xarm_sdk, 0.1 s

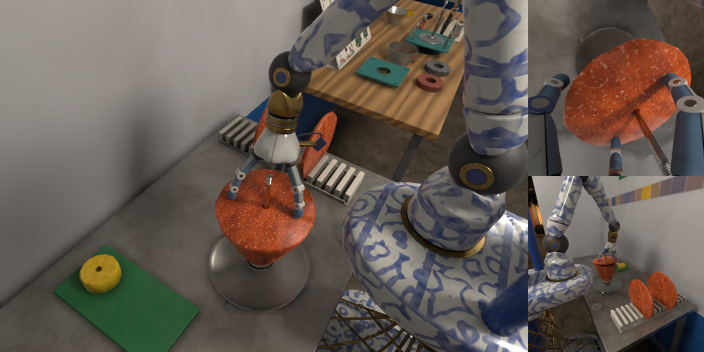R 387 122 230, -7 23 -97, -26 93 24, 142, tips 0 -79 146, 69 39 147, -69 39 146. Base. Camera 173 558 767, 33 -62 -71, -85 -53 7
arm.set_servo_cartesian([387.0, 121.5, 230.5, 166.0, -0.2, -164.1])
arm.set_gripper_position(850)
arm.move_thumb(0.0, -79.1, 146.4)
arm.move_index(69.3, 39.4, 146.6)
arm.move_middle(-69.1, 39.2, 146.4)
base.move(0.0, 0.0, 0.0)

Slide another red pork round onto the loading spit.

arm.set_servo_cartesian([387.1, 121.5, 217.2, 166.5, -0.1, -164.2])
arm.set_gripper_position(840)
arm.move_thumb(0.0, -79.0, 146.4)
arm.move_index(67.8, 37.1, 147.5)
arm.move_middle(-68.1, 36.8, 147.0)
